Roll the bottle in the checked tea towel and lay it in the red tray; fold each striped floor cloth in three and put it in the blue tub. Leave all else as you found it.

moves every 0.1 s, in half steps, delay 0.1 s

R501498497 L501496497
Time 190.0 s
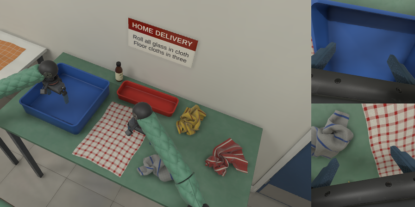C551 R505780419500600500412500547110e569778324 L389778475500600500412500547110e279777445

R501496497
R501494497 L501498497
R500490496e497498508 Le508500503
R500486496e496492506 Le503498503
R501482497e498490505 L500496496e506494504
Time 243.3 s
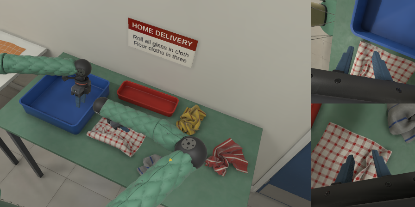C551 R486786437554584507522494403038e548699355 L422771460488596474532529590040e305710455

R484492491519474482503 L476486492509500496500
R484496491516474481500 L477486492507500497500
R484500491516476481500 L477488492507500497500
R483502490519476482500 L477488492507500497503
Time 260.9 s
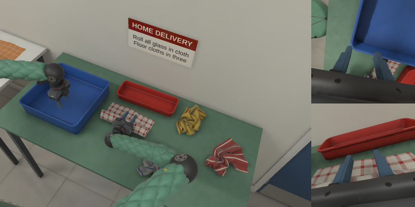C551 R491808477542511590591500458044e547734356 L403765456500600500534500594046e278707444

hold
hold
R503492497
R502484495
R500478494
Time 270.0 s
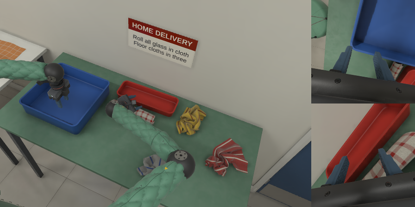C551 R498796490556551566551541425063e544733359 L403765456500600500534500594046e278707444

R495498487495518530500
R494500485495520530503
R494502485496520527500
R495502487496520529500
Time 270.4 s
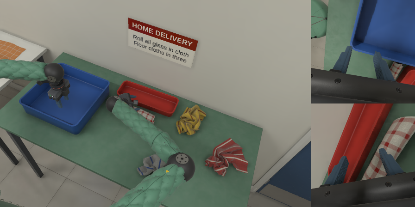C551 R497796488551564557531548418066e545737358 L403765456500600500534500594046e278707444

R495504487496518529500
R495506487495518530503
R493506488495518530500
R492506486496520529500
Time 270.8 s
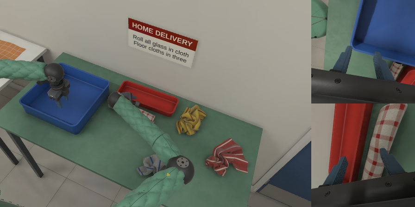C551 R495798486543576548508550413069e545741357 L403765456500600500534500594046e278707444

R492508486496520529500
R493508488495520530503e492524501
R493510488495518530500e492524501
R493510488496518529500
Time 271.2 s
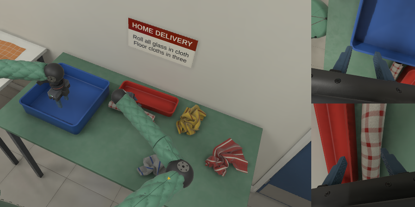C551 R493800483532586539484546413072e545746355 L403765456500600500534500594046e278707444

R495510487496518527500
R496508489496514523500
R494506491498510516500
R497504493499506509500
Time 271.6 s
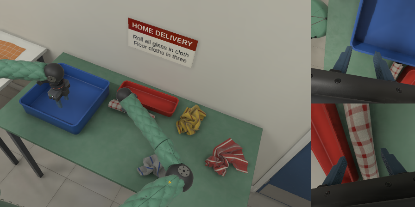C551 R492802481518592533465538414072e545751353 L403765456500600500534500594046e278707444

hold
hold
R499496498
hold
hold
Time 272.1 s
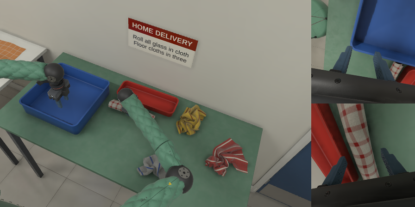C551 R491803481516593533461536415072e546752352 L403765456500600500534500594046e277707444

hold
R502502499
R503508503
R504518509
R506524515501500502500
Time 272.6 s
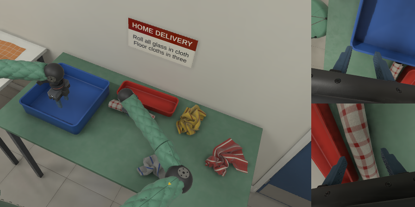C551 R492805482516593533461536415072e545753353 L403765456500600500534500594046e278707444

R508530514
R509532512500500500497
R506532510500500500497
R506532509
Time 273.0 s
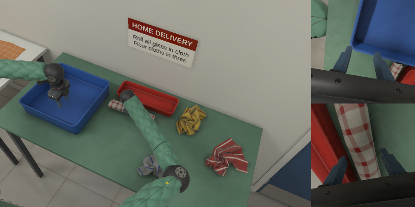C551 R493812485515593532461536415069e543756354 L403765456500600500534500594046e278707444

R504524505
R503512503
R502502499
hold
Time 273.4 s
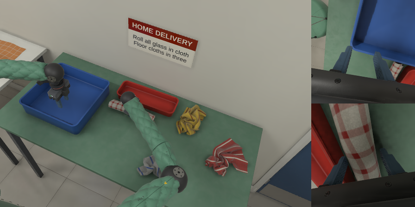C551 R494817487515593532461536415069e541759355 L403765456500600500534500594046e278707444

R501498497500500500494
hold
hold
R501496497500500500494
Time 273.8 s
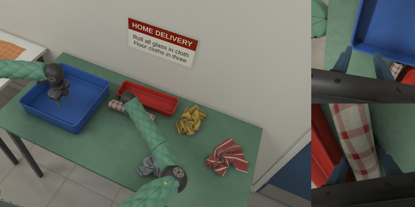C551 R494817487515593532461536415063e541759355 L403765456500600500534500594046e278707444

hold
R501496497500500500494
hold
R500498496500500500494
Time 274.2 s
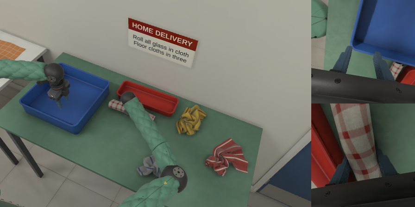C551 R494817487515594532461535415053e541759355 L403765456500600500534500594046e278707444

hold
R501498497501500502494
hold
R501496497500500500500
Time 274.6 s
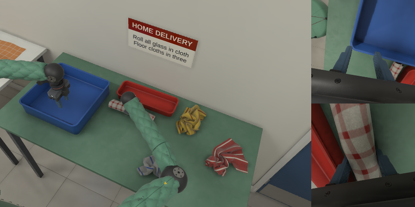C551 R494817487514594532461535415052e541759355 L403765456500600500534500594046e278707444

hold
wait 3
R500492496
R500486496
R499474498498500501500e491488514
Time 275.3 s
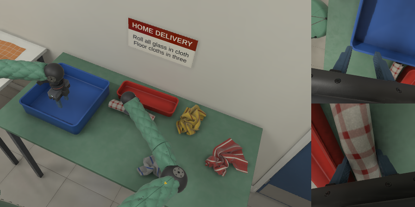C551 R494817487515594532461535415052e541759355 L403765456500600500534500594046e278707444

R499462498494498502500e491482516
R499452496495498504500e492480518
R500448494495498504500
R501444497493498503500
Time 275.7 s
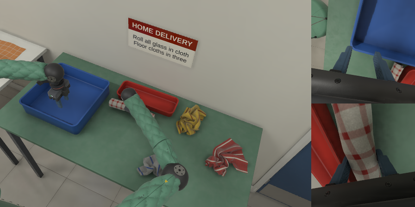C551 R494811487513595529461532414052e542755356 L403765456500600500534500594046e277707444

R504442500493498503500
R511440511493498503500
R520440518491498504500
R523448525491498506500
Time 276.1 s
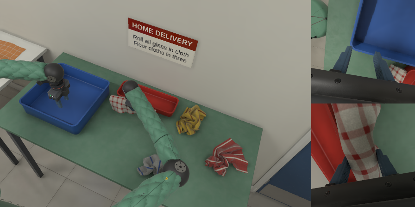C551 R495800488511596524462526411052e541749358 L403765456500600500534500594046e277707444

R527464530493498505500
R535480534494498502500
R538490537496498501500
R540498542498498501500
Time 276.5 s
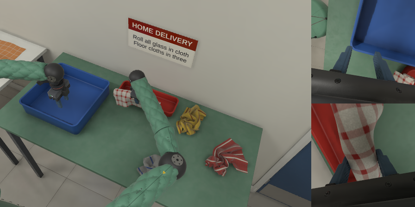C551 R501793495507598518463519409052e537744364 L403765456500600500534500594046e277707444

R544498547498500501500e447488547
R544500547496500501500e440484549
R544500545
R537502539498498501500
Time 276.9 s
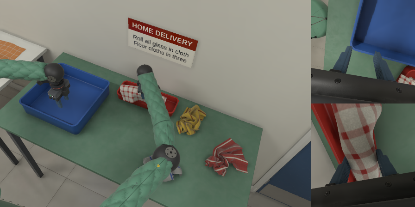C551 R510794505506599515463516408052e530741371 L403765456500600500534500594046e277707444

R528504534499498503500
R520510524
R513518516500500500500
R506528510
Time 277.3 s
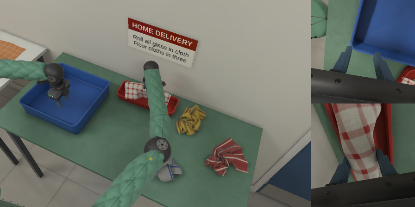C551 R517796513504599513464514408052e521740378 L403765456500600500534500594046e277707444

R504532505
R501524502
R499512498
R500500496
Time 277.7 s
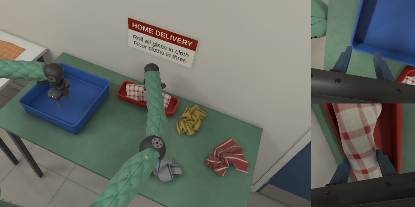C551 R518803516505599513464514408052e517742380 L403765456500600500534500594046e278707444

hold
hold
hold
hold
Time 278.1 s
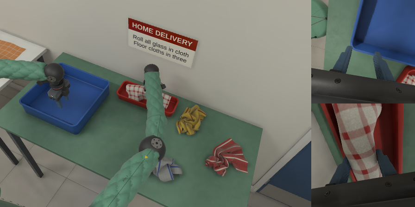C551 R518804516505599513464514408052e516743380 L403765456500600500534500594046e277707444

hold
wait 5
R499498492499500503500
R497504488495500504500
R497512482493500503500
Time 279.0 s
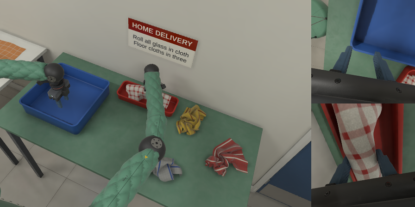C551 R518804516505599513464513408052e516743380 L403765456500600500534500594046e277707444

R496516478491500504500
R496516480491500504500
R495516483493500503500
R494516485494500502500
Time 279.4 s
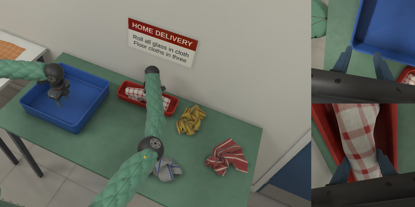C551 R517809512502600506463506407052e515745381 L403765456500600500534500594046e277707444

R497516486494500502500
R497514488
R499512492498500501500
R500510494
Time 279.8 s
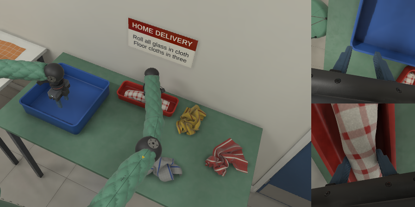C551 R516813511501600502463502407052e513747381 L403765456500600500534500594046e278707444

R498506494
R500504494501500502500
R500500496
hold
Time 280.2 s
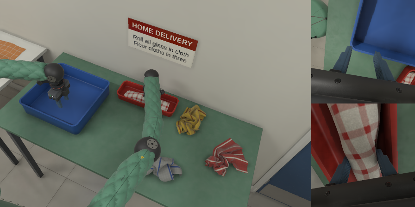C551 R516816510500600501463501407052e512748382 L403765456500600500534500594046e278707444

hold
hold
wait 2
R500498496500500500514
R500498496500500500511
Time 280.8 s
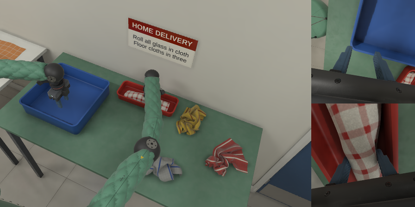C551 R516816510500600501463501407052e511748382 L403765456500600500534500594046e278707444

R499496498
hold
R501490497
R502482495
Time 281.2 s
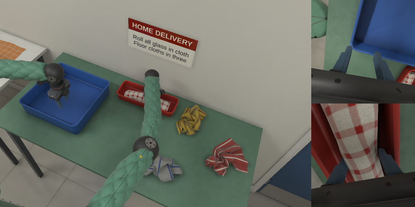C551 R516817511500600501464501407063e510748383 L403765456500600500534500594046e278707444

R500468494
R500458494e472474522
R500448496
R500442496
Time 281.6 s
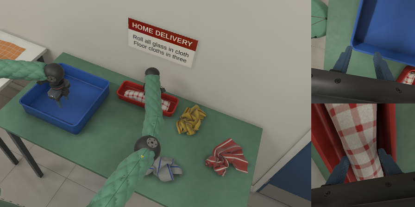C551 R516811511500600501463501407063e512745382 L403765456500600500534500594046e278707444

R499444492
R499446487
R498448477500500500500
R495448472
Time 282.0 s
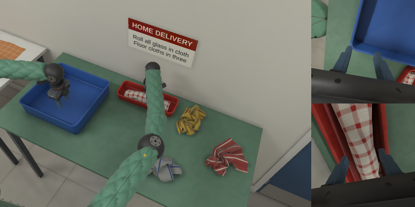C551 R517800510500600501463501407063e516740381 L403765456500600500534500594046e278707444

R498454467
R494462468
R496472474
R498482484
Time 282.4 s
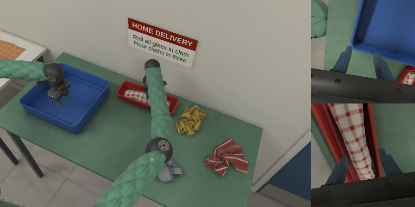C551 R515791504501600502464502407063e524739376 L403765456500600500534500594046e278707444

R499490492
hold
hold
hold
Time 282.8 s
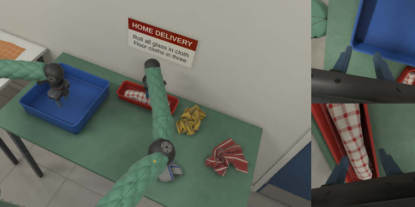C551 R515789503500600501464501407063e526738374 L403765456500600500534500594046e277707444

hold
hold
R500494494
hold
hold
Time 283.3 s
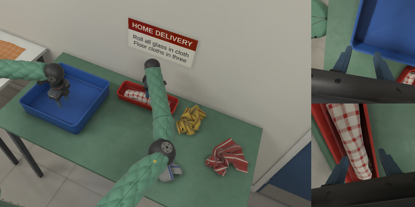C551 R515789502500600501464501407063e526738374 L403765456500600500534500594046e278707444

hold
R508494488 L509498494500504500500
R517488478500502500500e500494500 L520498490500506500500
R534480461 L539498485500512500500
R549472444500504500496 L555498481500516500500
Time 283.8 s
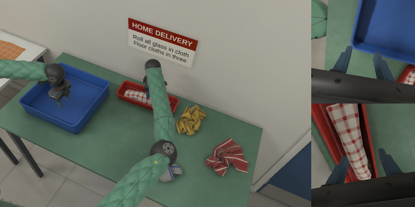C551 R517788501500600501463501407063e529738372 L405765455500600500536500593046e279707445

R562470428500506500500 L568500475500520500500e570498530
R566468422501506502493 L576502474500524500497e583496532
R567468418 L582504474502524499500
R563470419498504501500 L581506472502524499500
